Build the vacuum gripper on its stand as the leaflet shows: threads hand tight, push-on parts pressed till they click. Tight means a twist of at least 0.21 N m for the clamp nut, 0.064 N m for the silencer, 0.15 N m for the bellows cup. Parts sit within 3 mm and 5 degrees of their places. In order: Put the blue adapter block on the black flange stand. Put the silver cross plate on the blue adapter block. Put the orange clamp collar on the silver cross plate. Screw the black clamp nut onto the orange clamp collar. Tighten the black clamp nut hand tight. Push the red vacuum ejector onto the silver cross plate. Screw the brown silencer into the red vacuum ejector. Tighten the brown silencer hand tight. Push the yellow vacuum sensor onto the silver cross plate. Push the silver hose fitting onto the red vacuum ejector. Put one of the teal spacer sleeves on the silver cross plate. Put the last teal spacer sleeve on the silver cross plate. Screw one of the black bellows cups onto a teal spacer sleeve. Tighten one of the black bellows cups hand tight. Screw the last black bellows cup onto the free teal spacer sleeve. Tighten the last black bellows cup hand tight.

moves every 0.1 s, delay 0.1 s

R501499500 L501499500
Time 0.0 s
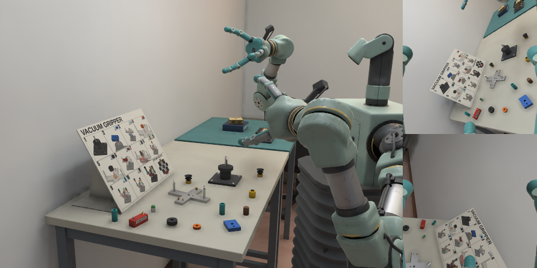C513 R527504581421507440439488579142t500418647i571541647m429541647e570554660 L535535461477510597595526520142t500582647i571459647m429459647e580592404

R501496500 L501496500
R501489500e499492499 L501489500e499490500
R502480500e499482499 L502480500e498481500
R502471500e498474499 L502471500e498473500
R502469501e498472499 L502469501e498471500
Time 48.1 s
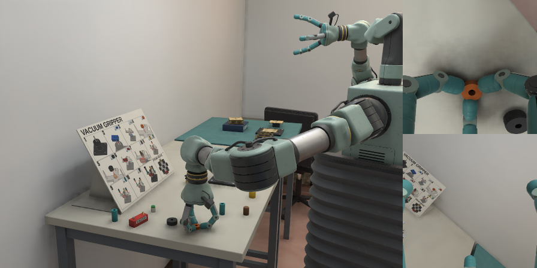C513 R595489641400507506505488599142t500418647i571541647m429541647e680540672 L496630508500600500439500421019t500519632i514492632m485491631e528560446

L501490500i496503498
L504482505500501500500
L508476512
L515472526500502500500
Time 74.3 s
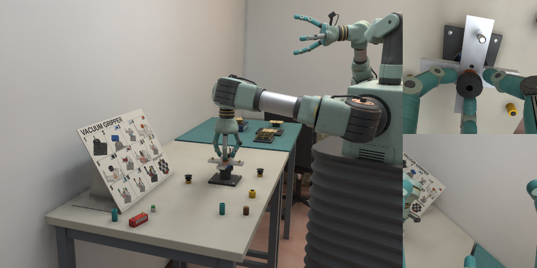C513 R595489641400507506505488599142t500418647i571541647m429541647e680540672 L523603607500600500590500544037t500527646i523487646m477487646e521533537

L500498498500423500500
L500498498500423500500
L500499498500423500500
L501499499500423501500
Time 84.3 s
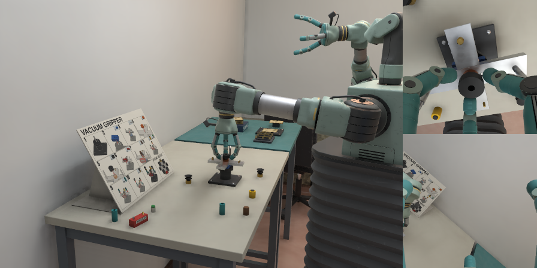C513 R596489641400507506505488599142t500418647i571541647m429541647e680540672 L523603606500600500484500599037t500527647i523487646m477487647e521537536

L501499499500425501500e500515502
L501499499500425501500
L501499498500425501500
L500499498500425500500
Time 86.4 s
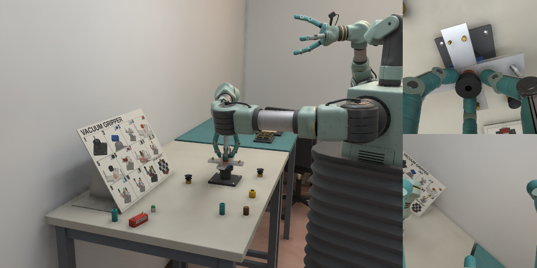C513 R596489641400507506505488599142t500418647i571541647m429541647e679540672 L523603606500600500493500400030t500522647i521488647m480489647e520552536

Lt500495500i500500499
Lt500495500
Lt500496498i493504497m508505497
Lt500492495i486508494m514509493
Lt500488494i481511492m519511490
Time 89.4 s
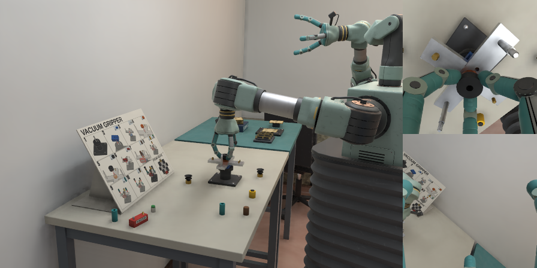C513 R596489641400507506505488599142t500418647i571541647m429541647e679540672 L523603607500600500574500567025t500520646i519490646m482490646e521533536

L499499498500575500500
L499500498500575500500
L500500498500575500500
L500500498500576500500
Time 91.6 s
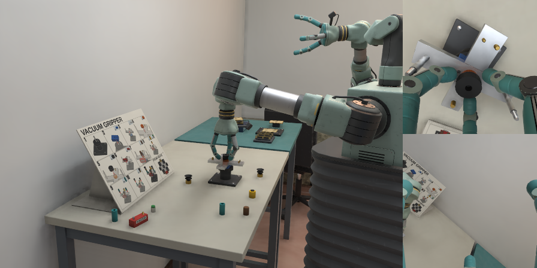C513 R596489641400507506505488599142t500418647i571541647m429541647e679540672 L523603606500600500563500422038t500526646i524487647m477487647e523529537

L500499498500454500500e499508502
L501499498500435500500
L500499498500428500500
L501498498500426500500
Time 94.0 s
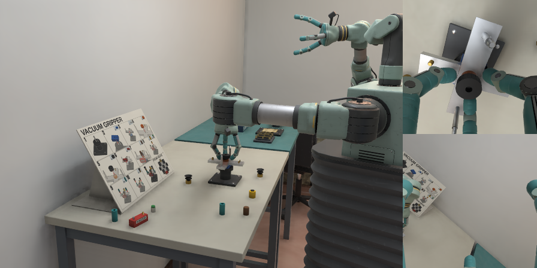C513 R596489641400507506505488599142t500418647i571541647m429541647e679540672 L523603606500600500425500434038t500527646i523486647m477487647e520548536

L500499498500429500500
L500499498500449500500
L500499498500472500500
hold
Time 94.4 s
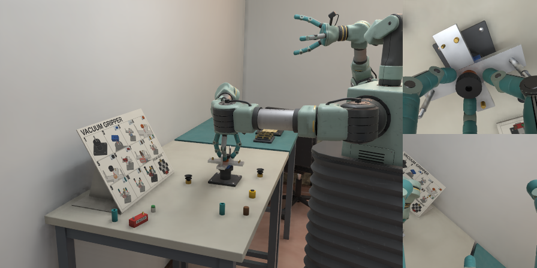C513 R596489641400507506505488599142t500418647i571541647m429541647e679540672 L523603606500600500483500401038t500527646i523486647m477487647e520551536

hold
hold
L501499498500500500500
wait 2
Lt500495500i495503500m505503500
hold
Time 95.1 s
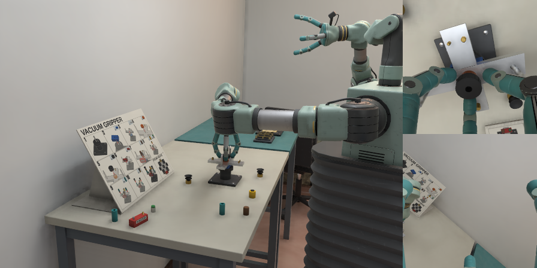C513 R596489641400507506505488599142t500418647i571541647m429541647e679540672 L523603606500600500492500400038t500526646i523486647m477487647e520552536

L500498499m505503499
Lt500495500i499501499m501501499
Lm501500499
Lt500495500
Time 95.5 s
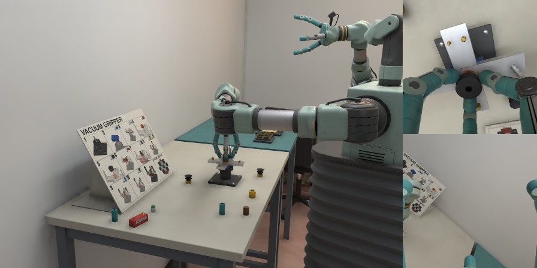C513 R596489641400507506505488599142t500418647i571541647m429541647e679540672 L523603607500600500492500400029t500521646i520488647m480489647e520552536

Lt500497498i493504497m508504497
Lt500492496i486508494m514508494
Lt500488494i482511491m518511491
hold
Lt500488494i483509492
L500499498m517509492
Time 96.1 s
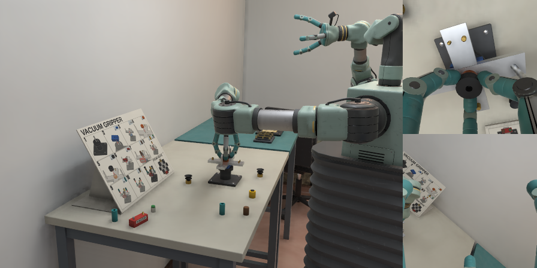C513 R595489641400507506505488599142t500418647i571541647m429541647e679540672 L523603607500600500492500400025t500519646i519489646m481490646e520552536

L500499498500513500500
L500499498500535500500
L500499498500557500500
L500499498500569500500
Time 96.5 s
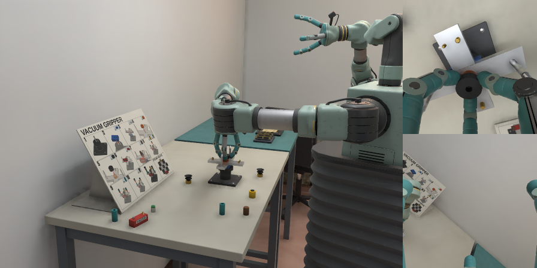C513 R596489641400507506505488599142t500418647i571541647m429541647e679540672 L523603607500600500471500404025t500519646i518489646m481490646e520551536

L500499498500574500500
L500499498500575500500i485511492
L501499498500575500500
L501499498500575500500
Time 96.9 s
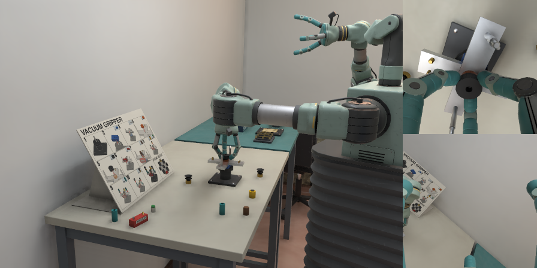C513 R596489641400507506505488599142t500418647i571541647m429541647e679540672 L523603607500600500410500456025t500519646i518489646m481490647e520546536

L501499498500575500500
L501499497500575499500
L500499497500575499500m518508491e502492503
L500499497500575500500
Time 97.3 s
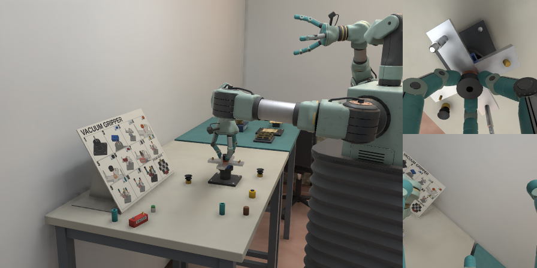C513 R596489641400507506505488599142t500418647i571541647m429541647e679540672 L523603607500600500408500539025t500520646i518489646m480491647e520541536

L500499497500576500500
L500499497500576500500i487510493m519507491
L500499497500575500500
L500499497500575500500
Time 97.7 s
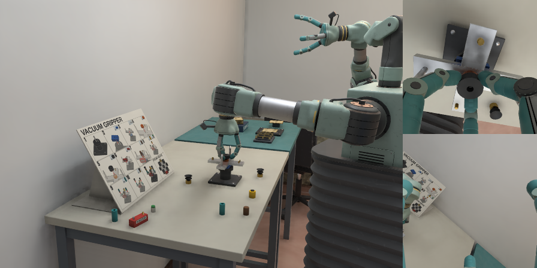C513 R596489641400507506505488599142t500418647i571541647m429541647e679540672 L523603607500600500479500598025t500520646i518490646m481490646e521537536

L500499497500575500500
L500499497500575500500
L500499498500575500500
L500499498500575500500m517507492
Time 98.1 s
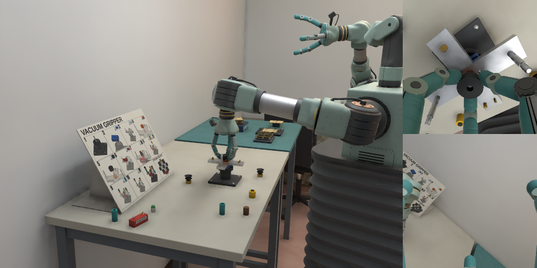C513 R596489641400507506505488599142t500418647i571541647m429541647e679540672 L523603607500600500551500586025t500520646i519491646m482490646e521534536

L500499498500576500500
L499499498500576500500
L500499498500576500500
L500499498500575500500
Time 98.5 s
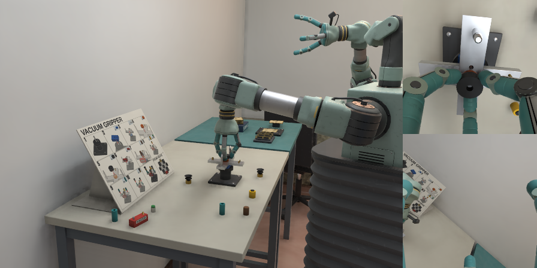C513 R596489641400507506505488599142t500418647i571541647m429541647e679540672 L523603607500600500598500518025t500520646i519491646m482490646e522532537

L500499498500575500500
L500499498500575500500i484508493m515508492
L500499498500563500500
L500499498500540500500
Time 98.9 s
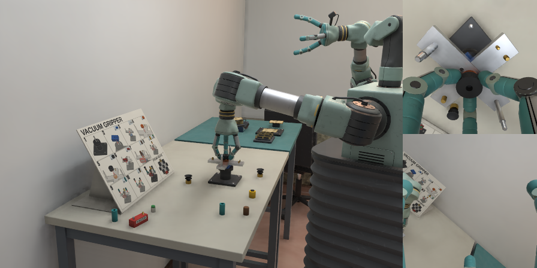C513 R595489641400507506505488599142t500418647i571541647m429541647e679540672 L523604607500600500579500438025t500520646i519490646m482490646e523530537

hold
hold
hold
hold
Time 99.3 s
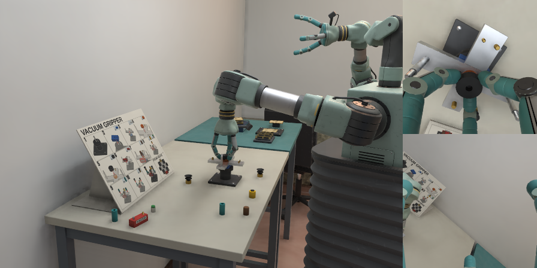C513 R596489641400507506505488599142t500418647i571541647m429541647e679540672 L523603607500600500561500421027t500520646i520490647m481490647e523529537

Lt500490496i488507495m511507495
Lt500497499i496502499m504502499
Lt500501500i501500500m499500500
Lt500502500i502499500m498499500
Lt500503500i502498500m498498500
Lt500504500i503498500m497498500
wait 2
Lt500501500i500499500m498499500
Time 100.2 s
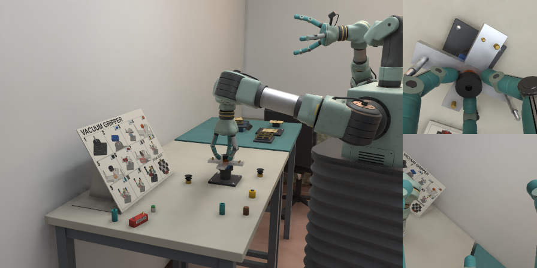C513 R596489641400507506505488599142t500418647i571541647m429541647e679540672 L523604606500600500561500421037t500526646i524487647m478487647e523529537

Lt500501500
L500499498500496500500t500501500
L500499498500477500500t500501500
L500499498500454500500
L501499499500436500500e498510501
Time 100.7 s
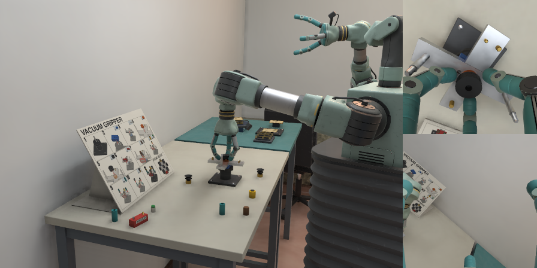C513 R596489641400507506505488599142t500418647i571541647m429541647e679540672 L523604606500600500576500435038t500527646i524486647m477486647e523529537

L501498499500428500500
L501498499500426500500
L500498498500426500500
L501499498500426500500
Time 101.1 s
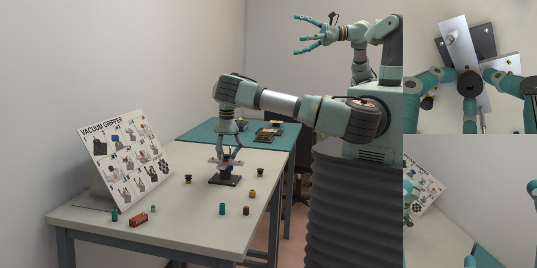C513 R596489641400507506505488599142t500418647i571541647m429541647e679540672 L523603607500600500600500501038t500527646i523486647m476486647e522531537

L500499498500425501500
L500499498500425501500
L500499498500425501500
L501498499500426500500
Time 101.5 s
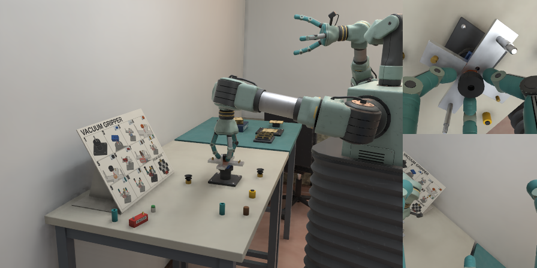C513 R596489641400507506505488599142t500418647i571541647m429541647e679540672 L523604606500600500565500576038t500527646i523486647m476486647e521533537

L501499499500426500500
L501498499500425500500
L500499498500425501500e499513501
L500499498500425501500
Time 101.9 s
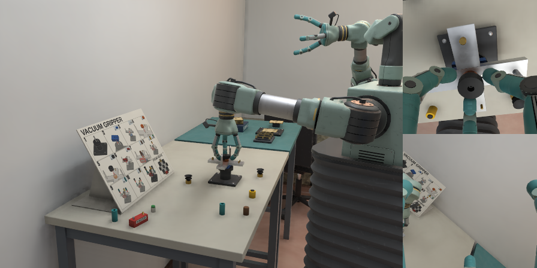C513 R596489641400507506505488599142t500418647i571541647m429541647e679540672 L523603607500600500487500599038t500527646i523486647m476486647e521536536

L500499498500425501500
L500499498500425500500
L501499498500425500500
L501499498500426500500
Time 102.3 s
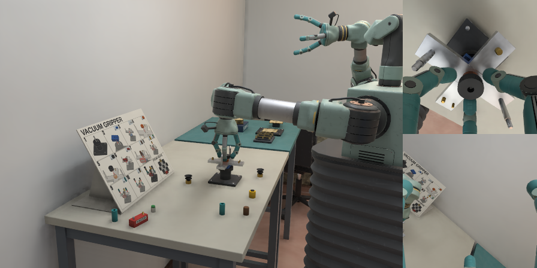C513 R596489641400507506505488599142t500418647i571541647m429541647e679540672 L523603606500600500411500546038t500527646i523486647m476486647e520541536

L501499499500426500500
L500499499500426500500
L500499499500425500500
Re499501500 L500499498500425500500e501517503
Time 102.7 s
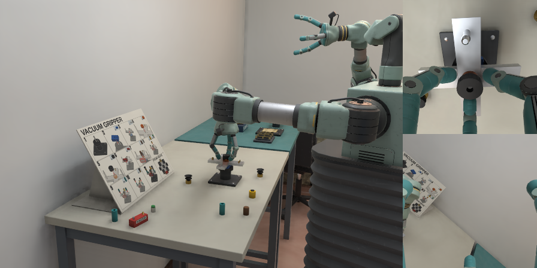C513 R596489641400507506505488599142t500418647i571541647m429541647e679540672 L523603606500600500403500475038t500527646i524486647m476486647e520543536

L501498498500425501500
L501499498500426500500
L501499499500429500500
L500499499500449500500
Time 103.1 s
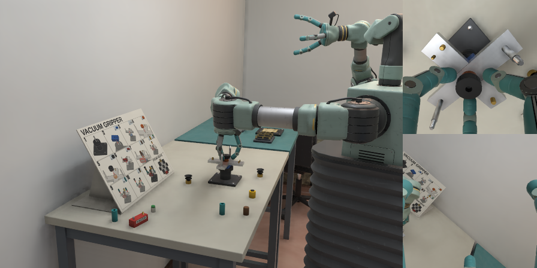C513 R596489641400507506505488599142t500418647i571541647m429541647e679540672 L523603606500600500455500411038t500527646i523486647m476486647e520548536

L500498499500471500500
hold
hold
L500499498500500500500
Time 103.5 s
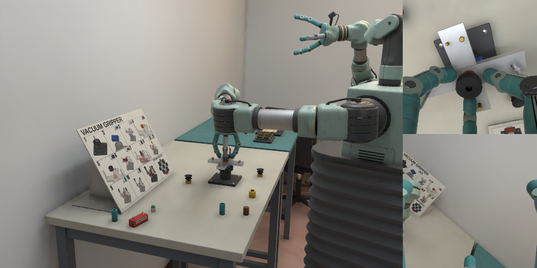C513 R596489641400507506505488599142t500418647i571541647m429541647e679540672 L523603607500600500488500401038t500527646i524486647m476486647e520551536

hold
Lt500495500i495503500m505503500
hold
Lt500495500i495503499m505503499
Lt500495500i499501499m505503499
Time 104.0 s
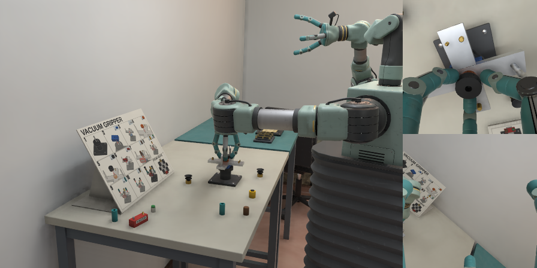C513 R596489641400507506505488599142t500418647i571541647m429541647e679540672 L523604606500600500488500401030t500522646i521488647m480488647e520551536

Lt500495500m501500499
Lt500499500i498501499m502501499
Lt500493496i487507494m511506494
Lt500485492i477513488m521513488
Lm521512489
Lt500487494i480512490m519510490
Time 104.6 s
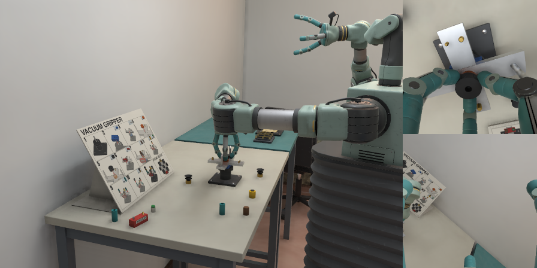C513 R595489641400507506505488599142t500418647i571541647m429541647e679540672 L523604607500600500488500401025t500519646i519489646m482490646e520551536

L501498498
hold
L501499498500512500500
L501499498500534500500
L501499498500555500500
L501499498500568500500t500486493i480513488m521510489
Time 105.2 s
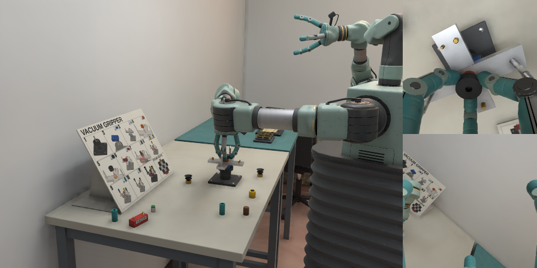C513 R595489641400507506505488599142t500418647i571541647m429541647e679540672 L523604607500600500469500405025t500519646i518489646m481490646e520550536

L501499498500572500500i481512489m520509490
L501499498500573500500t500485492i479513487m523510488
L501499497500573500500t500483491i477515486m525511486
L501499497500573500500t500481490i475516484m528513484
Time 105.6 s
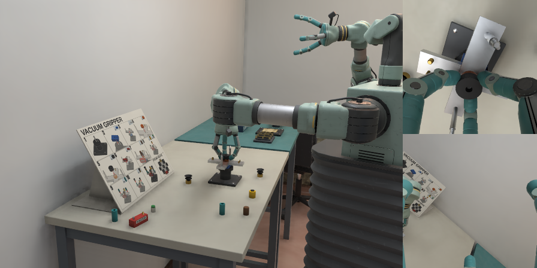C513 R595489641400507506505488599142t500418647i571541647m429541647e679540672 L523604607500600500410500457025t500519646i518489646m481490646e520545536

L501499497500573499500e501493501
L501499497500573499500
L500499497500573499500
L500499497500573500500
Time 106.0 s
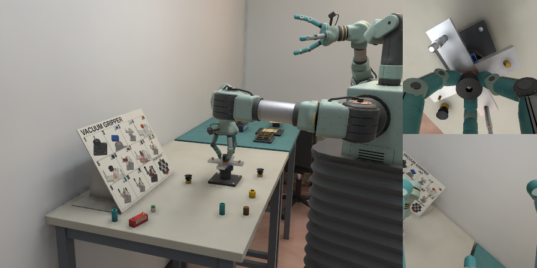C513 R596489641400507506505488599142t500418647i571541647m429541647e679539672 L523604607500600500411500546024t500519646i518489646m481491646e520541536

L500499497500573500500
L500499496500573500500
L500499496500573500500
L500499497500573500500
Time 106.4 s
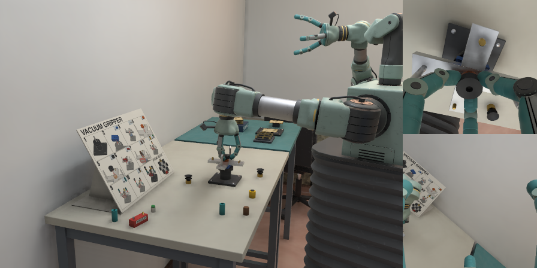C513 R596489641400507506505488599142t500418647i571541647m429541647e679539672 L523604607500600500464500593024t500519646i518490646m482491646e521538536

L499499497500573500500
L499499497500573500500m527511484
L499499497500573500500
L499499497500573500500
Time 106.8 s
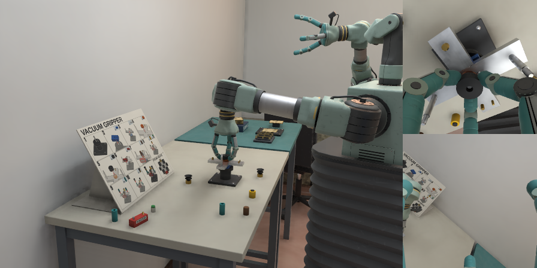C513 R596489641400507506505488599142t500418647i571541647m429541647e679539672 L523604607500600500544500590024t500519646i518489646m482491646e521535537

L499499497500573500500
L499499497500573500500i477517484
L500499497500567500500
L500499497500556500500i479519485m529509484
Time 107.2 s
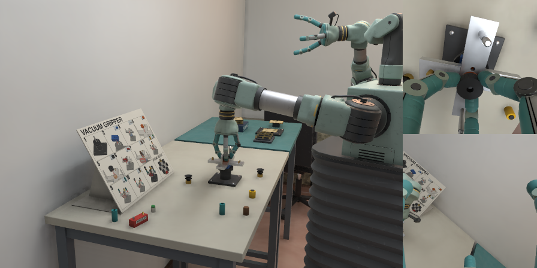C513 R596489641400507506505488599142t500418647i571541647m429541647e679539672 L523604607500600500598500520024t500520646i515487646m481493646e522531537

L500499497500546500500i480522485m529507484
L499499496500539500500i482524485m530506484
L499499496500531500500i482525485m531504484
L499499496500520500500t499479489i483526484
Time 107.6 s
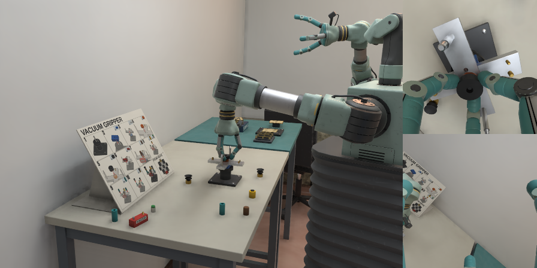C513 R596489641400507506505488599142t500418647i571541647m429541647e679539672 L524604607500600500598500478025t500520646i514485646m480495646e522530537

Lm532503483
Lt499480489i479522483m530501484
Lt499480489m528500485
Lm528499486
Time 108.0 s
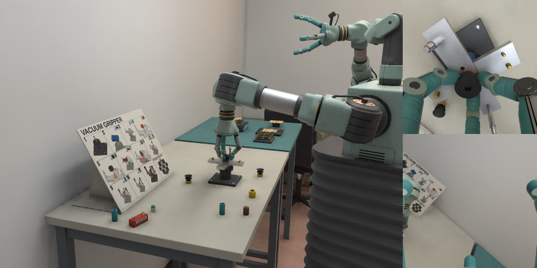C513 R595489641400507506505488599142t500418647i571541647m429541647e679539672 L523604606500600500594500466023t500519645i519489646m483495645e522530537

Lt500485493i481515489m521503490
Lt500495498i494507497m507500497
Lt500501500i501500500m499500500
Lt500502500i502500500m499499500
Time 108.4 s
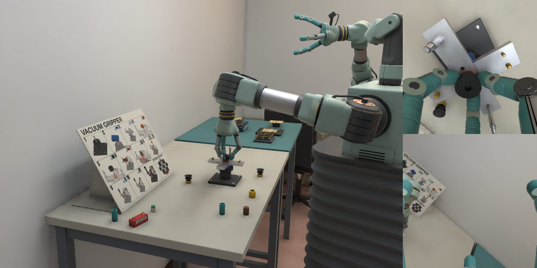C513 R596489641400507506505488599142t500418647i571541647m429541647e679540672 L523604606500600500594500466026t500520646i520488647m481495645e522530537

Lt500503500i503499500m498498500
L500499499t500503500i503498500m498497500
hold
Li501499500
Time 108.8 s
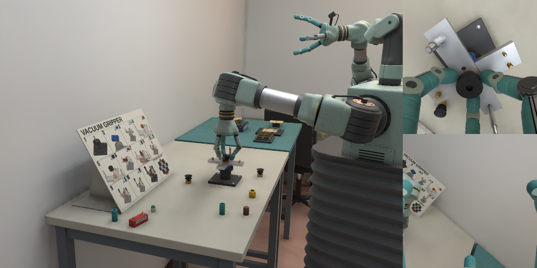C513 R595489641400507506505488599142t500418647i571541647m429541647e679540672 L523604606500600500594500466032t500524646i522487647m479493645e522530537

Lt500501500m498497500
Lt500502500m498496501
L501499498500496500500m498496501
L500498498500476500500m499497501e500507502
L500498498500453500500t500501500m499498500
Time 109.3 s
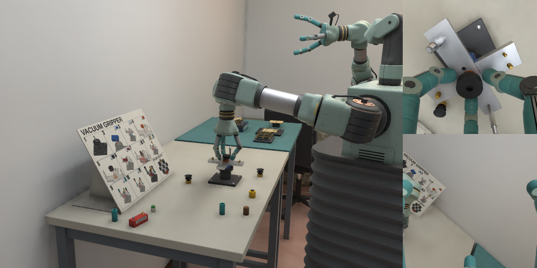C513 R596489641400507506505488599142t500418647i571541647m429541647e679540672 L523604606500600500595500468036t500526646i523486647m477489646e522530537

L500498498500435500500
L500498499500428500500m500499500
L501499498500425500500
L501499499500425501500
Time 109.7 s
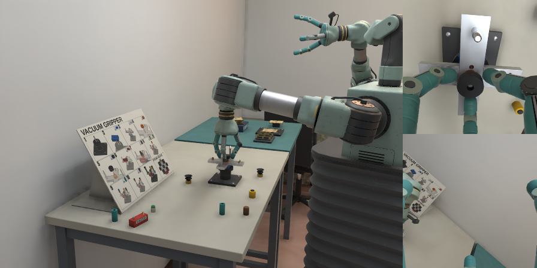C513 R595489641400507506505488599142t500418647i571541647m429541647e679540672 L523604606500600500589500546038t500527646i523486647m477487646e522533537

L501499498500424501500
L501498499500425501500
L500499498500424500500
L500499498500425500500
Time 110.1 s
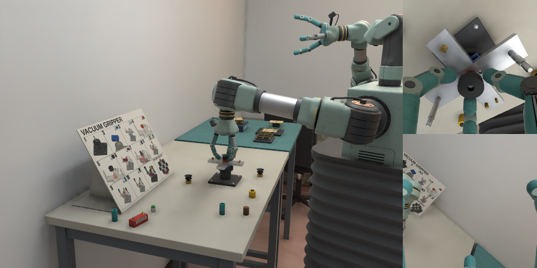C513 R596489641400507506505488599142t500418647i571541647m429541647e679540672 L523604606500600500534500594038t500527646i523486647m477487646e521534536

L500499498500424500500e498515499
L500499498500425501500
L501499498500424500500
L500499499500428501500
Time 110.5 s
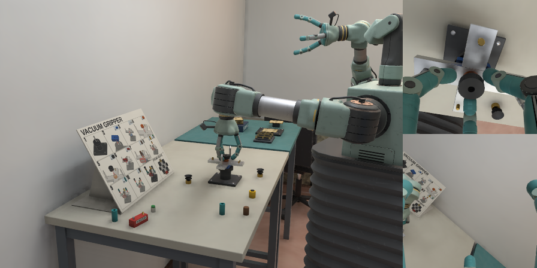C513 R596489641400507506505488599142t500418647i571541647m429541647e679540672 L523604606500600500442500582038t500527646i523486647m477487646e520539536

L501499499500448500500
L500498499500471500500
hold
hold
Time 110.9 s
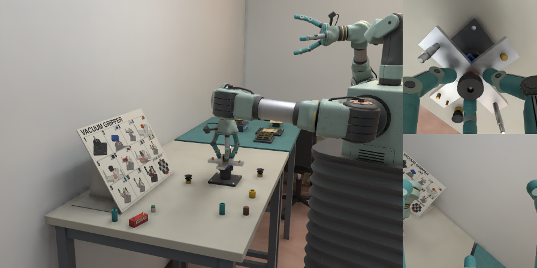C513 R596489641400507506505488599142t500418647i571541647m429541647e679540672 L523604606500600500412500547038t500527646i523486647m477487646e520541536

hold
hold
Lt500496500i496503500m504502500
hold
Lt500496500i496503500m504502500
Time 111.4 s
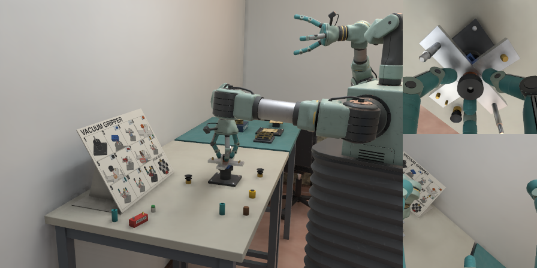C513 R596489641400507506505488599142t500418647i571541647m429541647e679540672 L523604606500600500412500547032t500524646i521488647m479488647e520541536

Lt500496501i495503500m499500500
Lt500496501m499500500
Lt500501500i495503500
Lt500493496i490506495m511506495
Lt500484492i481511488m521512489
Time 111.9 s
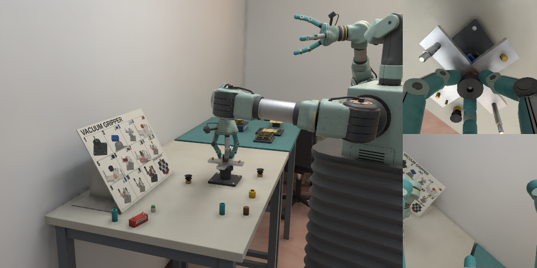C513 R596489641400507506505488599142t500418647i571541647m429541647e679540672 L523604606500600500412500547029t500522647i517489647m478488647e520541536

Li481512488m521512489
Li483511489m519511490
Lm518511491
L501499498
L501500498500510500500
L501500499500528500500
